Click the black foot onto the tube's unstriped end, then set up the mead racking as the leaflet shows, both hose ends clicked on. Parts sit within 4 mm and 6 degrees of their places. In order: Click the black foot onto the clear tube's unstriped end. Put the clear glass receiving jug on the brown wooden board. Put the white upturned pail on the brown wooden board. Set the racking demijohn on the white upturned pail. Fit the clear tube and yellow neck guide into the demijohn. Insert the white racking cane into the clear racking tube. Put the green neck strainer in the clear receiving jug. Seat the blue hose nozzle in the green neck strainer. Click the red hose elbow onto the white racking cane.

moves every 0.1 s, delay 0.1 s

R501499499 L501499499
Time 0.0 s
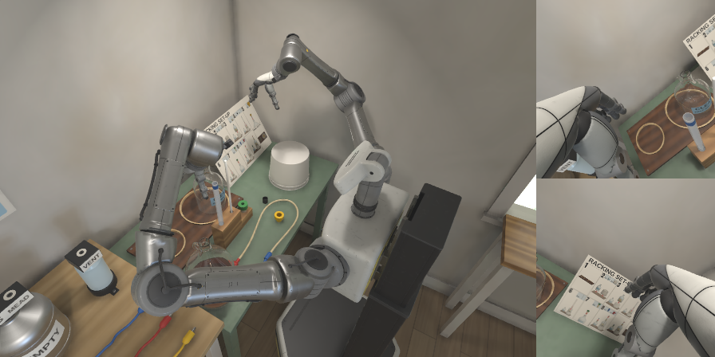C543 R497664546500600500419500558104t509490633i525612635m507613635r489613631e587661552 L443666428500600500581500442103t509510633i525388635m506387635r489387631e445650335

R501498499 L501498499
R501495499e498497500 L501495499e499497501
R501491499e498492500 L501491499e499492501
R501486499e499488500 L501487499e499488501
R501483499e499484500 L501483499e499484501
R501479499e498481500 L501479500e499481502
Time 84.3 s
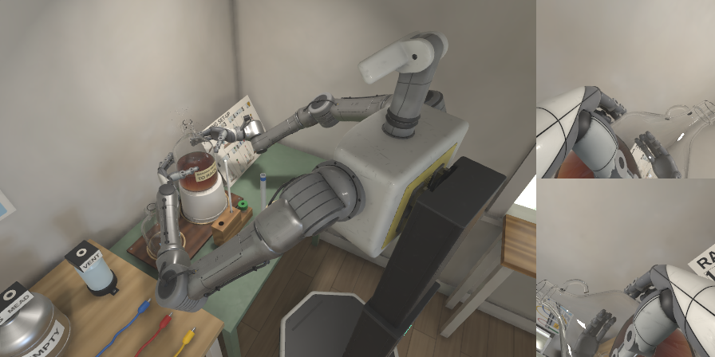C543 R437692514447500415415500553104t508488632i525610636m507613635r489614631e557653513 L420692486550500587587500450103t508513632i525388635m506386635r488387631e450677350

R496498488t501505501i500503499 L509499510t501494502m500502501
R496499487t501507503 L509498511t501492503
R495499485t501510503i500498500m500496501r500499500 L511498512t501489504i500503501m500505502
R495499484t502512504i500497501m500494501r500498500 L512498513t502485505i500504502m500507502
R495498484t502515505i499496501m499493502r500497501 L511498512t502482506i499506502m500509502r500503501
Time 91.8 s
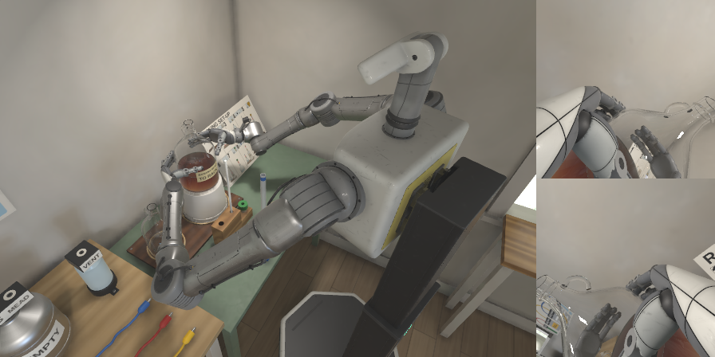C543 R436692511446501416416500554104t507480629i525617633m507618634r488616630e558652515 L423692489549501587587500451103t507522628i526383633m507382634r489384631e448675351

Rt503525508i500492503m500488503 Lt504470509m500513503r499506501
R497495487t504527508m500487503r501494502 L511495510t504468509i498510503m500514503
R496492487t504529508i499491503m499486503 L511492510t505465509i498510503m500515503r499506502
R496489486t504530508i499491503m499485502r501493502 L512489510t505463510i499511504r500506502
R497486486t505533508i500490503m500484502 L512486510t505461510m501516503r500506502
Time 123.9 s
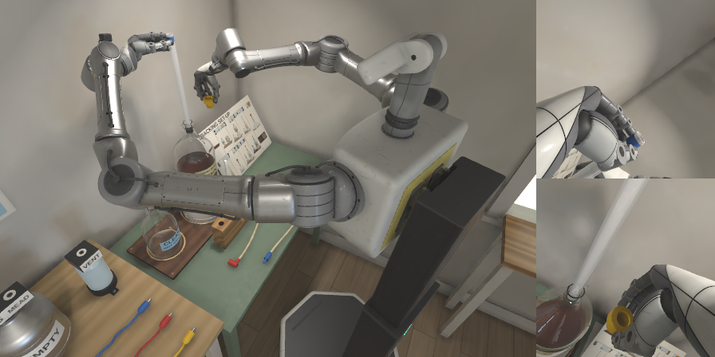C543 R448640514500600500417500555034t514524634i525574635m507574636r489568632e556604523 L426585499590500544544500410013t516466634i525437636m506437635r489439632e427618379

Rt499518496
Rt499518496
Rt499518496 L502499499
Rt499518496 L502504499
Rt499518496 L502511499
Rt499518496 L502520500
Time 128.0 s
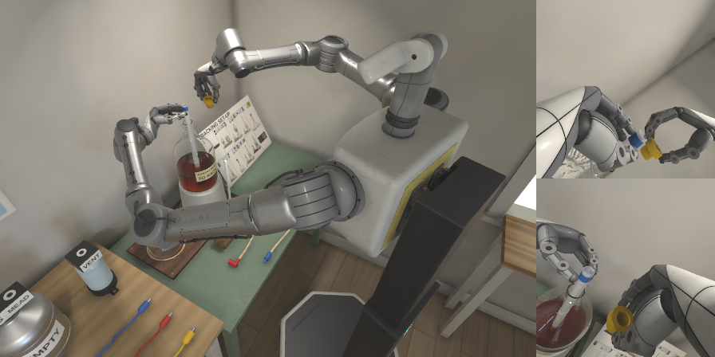C543 R448640514500600500417500555034t514524634i525574635m507574636r489568632e556604523 L426645499590499544544502410016t516468634i525434636m506435635r489439631e435652377

Rt500518496 Lt499505500i500493500m500494500r500492500
Rt500518496 Li499493499m500493500r500489500
Rt500518496 Lt500502500r500491500
Rt500518496
Rt500518496 Lt500499500i501500500
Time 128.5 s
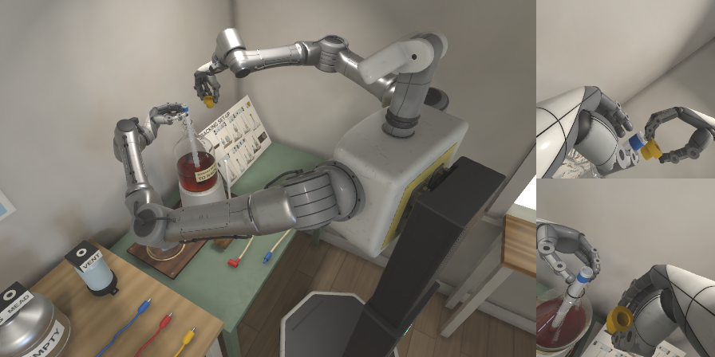C543 R448640514500600500417500555034t514524634i525574635m507574636r489568632e556604523 L426645499590499544544502410028t515472634i525427635m506428635r489427631e435652377

Rt500518496 Li500501500
Rt500518496
Rt500518496
Rt500518496
Rt500518496
Rt500518496 Lt500501500i500499500m500499500r500499500
Rt500518496 L504497500499500500500t500502500i500498500m500498500r500498500
Rt500518496 L505495500498500499500
Rt500518496 L506494500497500499500
Rt500518496 L506495500496500499500
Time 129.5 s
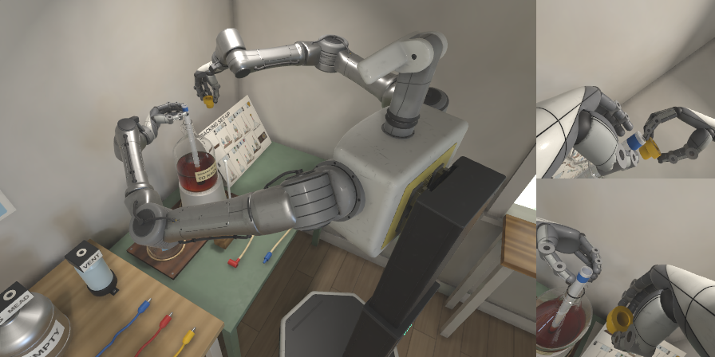C543 R448640514500600500417500555034t514524634i525574635m507574636r489568632e556604523 L426644499590499543543500410031t515473634i525426635m506426635r489425631e434651376

Rt500518496 L505496499498500499500
Rt500518496
Rt500518496
Rt500518496
Rt500518496 Lt500497500i500501500m500501500r500502500
Rt500518496 Lt501494500i500505500m500505500r500505500
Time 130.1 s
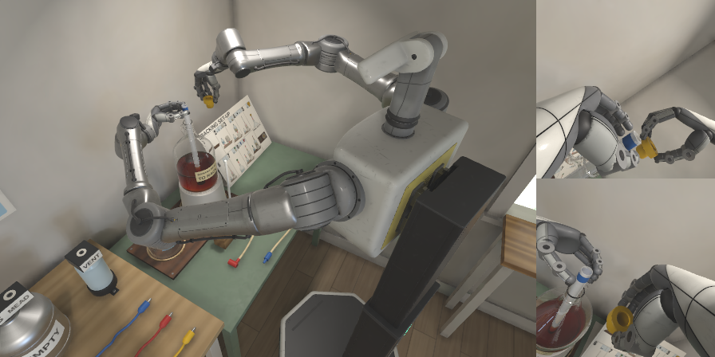C543 R448640514500600500417500555034t514524634i525574635m507574636r489568632e556604523 L428643499590499544543496410031t515473634i525426635m506426635r489425631e434650375

Rt500518496 Lt501494500r500505500
Rt501518496 Lt501495500i500505500m500505500r500505500
Rt501518496 Lt501495500i500505500m500505500r500505500
Rt501518496 Lt501496500i500505500m500505500r500505500
Rt501518496 Lt500499500i500501500m500501500r500506500
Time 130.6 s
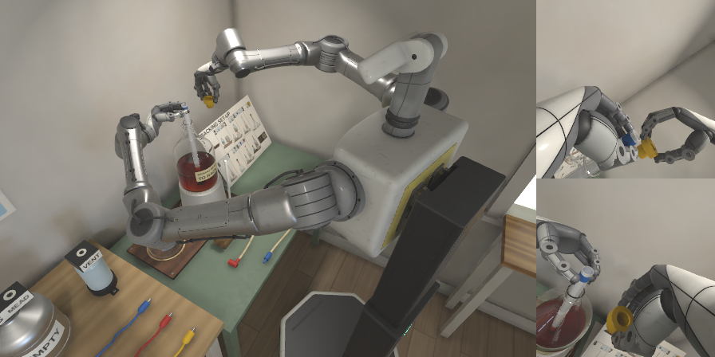C543 R448640514500600500417500555034t514524634i525574635m507574636r489568632e556604523 L428643499590499544543497410018t516466635i525432636m506432636r489432631e434650375

Rt501518496 Lt501492498i500503499m500501499
Rt501518496 Lt502484495i499506498m500503498r500502499
Rt501518496 Lt502479493i499509497m500505498r500504498
Rt501518496 Lt502481494
Rt501518496 Lt502481494i499511497m500506498
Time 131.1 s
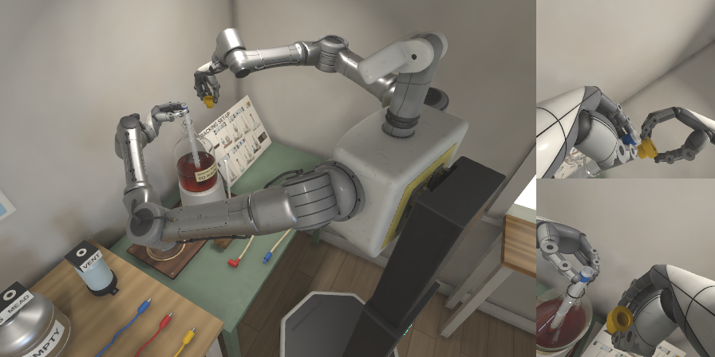C543 R448640514500600500417500555034t514524634i525574635m507574636r489568632e556604523 L428643499590499544543497410015t516465634i525433636m507433635r489434632e434650375

Rt501518496 Lt502481494r500504499
Rt501518496 Lt502481494
Rt501518496 Lt502481494
Rt501518496 Lt502481494
Rt501518496 Lt502481494
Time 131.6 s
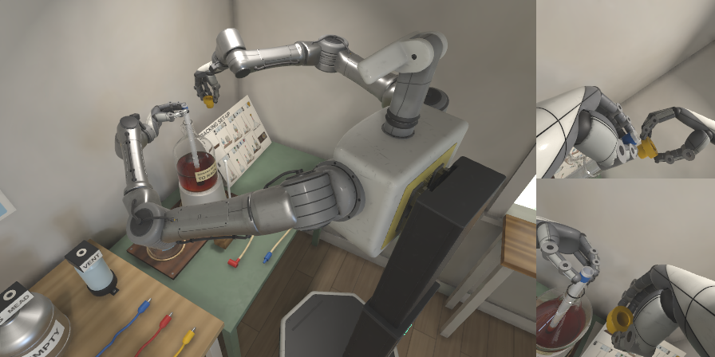C543 R448640514500600500417500555034t514524634i525574635m507574636r489568632e556604523 L428643499590499544543497410015t516465634i525434636m507433635r488434632e434650375

Rt501518496 Lt502481494
Rt501518496 Lt502481494
Rt501518496 Lt502481494
Rt501518496 Lt502481494
Rt501518496m499493498 Lr500499499
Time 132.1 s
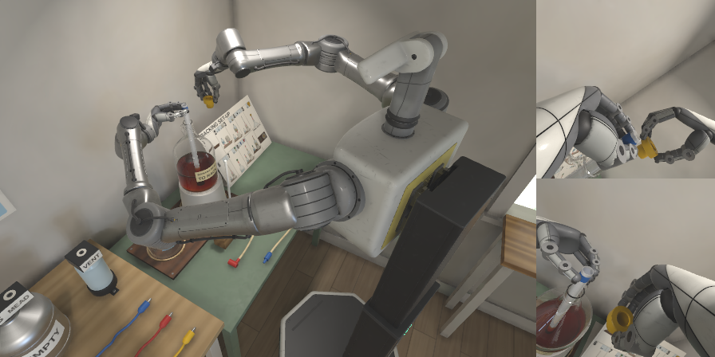C543 R448640514500600500417500555034t514524634i525574635m507574636r489568632e556604523 L428643499590499544543497410015t516465634i525434636m507433635r488434632e434650375

Rt501518496 Li499508497
Rt501518496 Lr501498499
Rt501518496m500494498 Lr501500499
Rt501518496 Lr501502499
Rt501518496 Lt503483494r500504500
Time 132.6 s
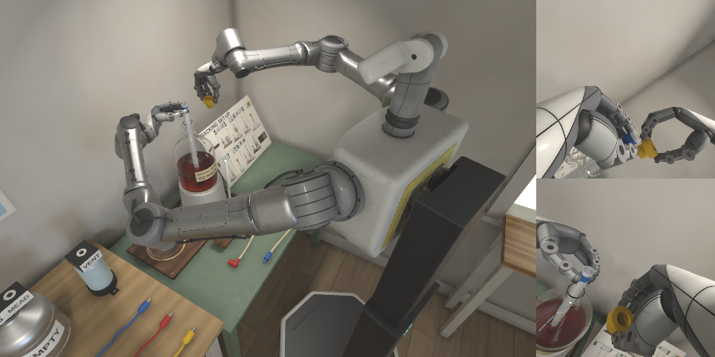C543 R448640514500600500417500555034t514524634i525574635m506574636r489568632e556604523 L428643499590499544543497410015t516464634i525433636m507433636r489432631e434650375

Rt501518496
Rt501518496
Rt501518496
Rt501518496 Lr499501500
Rt501518496 Lr499502499
